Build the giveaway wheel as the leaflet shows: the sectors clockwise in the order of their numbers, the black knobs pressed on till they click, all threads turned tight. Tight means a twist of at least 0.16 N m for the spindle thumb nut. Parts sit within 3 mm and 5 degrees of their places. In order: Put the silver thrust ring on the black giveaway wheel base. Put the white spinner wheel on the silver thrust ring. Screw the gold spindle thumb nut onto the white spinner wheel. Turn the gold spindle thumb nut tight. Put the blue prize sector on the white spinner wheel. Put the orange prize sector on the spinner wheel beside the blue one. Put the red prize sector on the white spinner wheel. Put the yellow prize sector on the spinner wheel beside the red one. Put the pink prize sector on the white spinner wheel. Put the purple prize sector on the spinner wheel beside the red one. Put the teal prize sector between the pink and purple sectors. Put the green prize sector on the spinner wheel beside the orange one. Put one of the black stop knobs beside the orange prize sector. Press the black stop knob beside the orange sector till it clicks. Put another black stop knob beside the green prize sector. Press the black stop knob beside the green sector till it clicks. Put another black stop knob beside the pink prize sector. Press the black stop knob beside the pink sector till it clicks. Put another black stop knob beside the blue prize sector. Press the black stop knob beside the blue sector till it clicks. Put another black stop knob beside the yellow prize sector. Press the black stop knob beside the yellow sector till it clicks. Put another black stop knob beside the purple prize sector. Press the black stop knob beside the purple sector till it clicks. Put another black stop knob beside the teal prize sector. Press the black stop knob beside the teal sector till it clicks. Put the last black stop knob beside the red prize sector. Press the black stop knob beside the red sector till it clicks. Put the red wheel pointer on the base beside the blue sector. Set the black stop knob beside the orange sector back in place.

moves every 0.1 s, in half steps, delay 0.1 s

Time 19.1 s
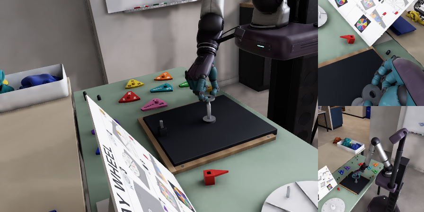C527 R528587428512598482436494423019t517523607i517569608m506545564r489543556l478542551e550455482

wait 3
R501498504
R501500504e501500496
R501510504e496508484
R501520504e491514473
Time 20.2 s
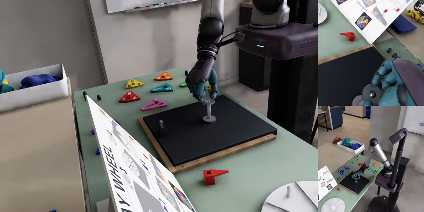C527 R527591429512598482436494423019t517523607i517569608m506545564r489543556l478542551e549458476

R501534502e488528453
R501542502e487538442
R501550502e486546434
R501552502e488550432
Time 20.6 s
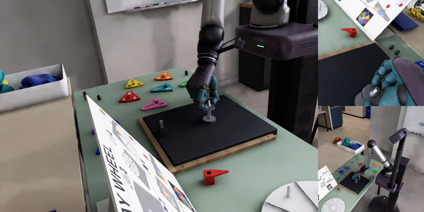C527 R527597429512597482436494423019t517523607i517569608m506545564r489543556l478542551e547463468

R501544502e492544440
R501532502l501500500e497534453
R501518502500500500500t499504498i501494497e500520471
Ri501493497m500500499
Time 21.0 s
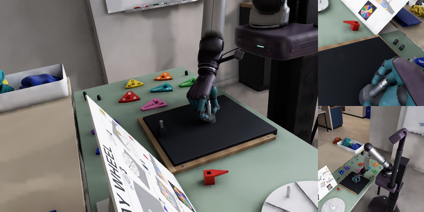C527 R527604429512597482436494423019t517523607i517569608m506545564r489543556l478542551e546469459

R501502502
Rt499505498i501491497
Rt500506498
Rt500507498i502490496
Rt500504499i501495498
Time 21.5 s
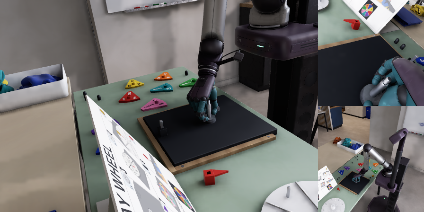C527 R527604429513597482436494423019t517523606i517569608m506545563r489543556l478542551e546469459

R501498502t500500499i500499500e507500491
Rt500498500i500502500e510500486
R501496502t499495501i499505500e514502481
R501478502t499493501i499509500m500500502r500499502l500499501e523484498
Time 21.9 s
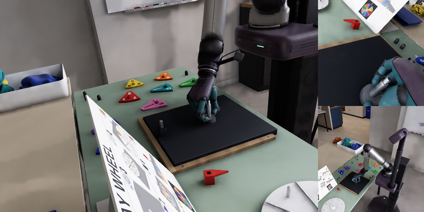C527 R527604429513598482436494423020t517522606i517570608m506545563r489543556l478542551e547469457

R501444502t499495500i499506500m500497505r500500504l500498504
R501414502m500500507r500499504l500499503
R501400502m500500507l501499506
R501416502m500501509r501497504l501499504
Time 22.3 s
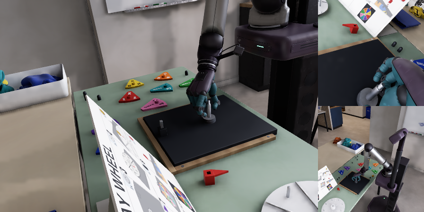C527 R527595429513597481436494423029t516517607i516577608m506544569r490542560l478540555e555460464

R499446502m500500505r501498504l501499504
Rm500500502
Rr500500502
hold
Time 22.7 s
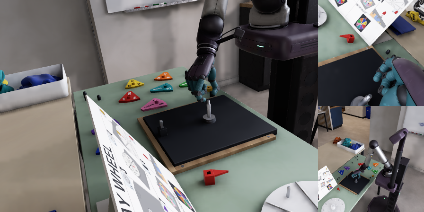C527 R527587429512598482436494423029t516517607i516577608m506544575r491540564l479539559e560455469

Rr499500501
hold
Rt501498504i500503505m500500504
Rt503491512i501512514m499504521
Rt500482516i504522515m499526542
Rt497476511i506521509m500552543
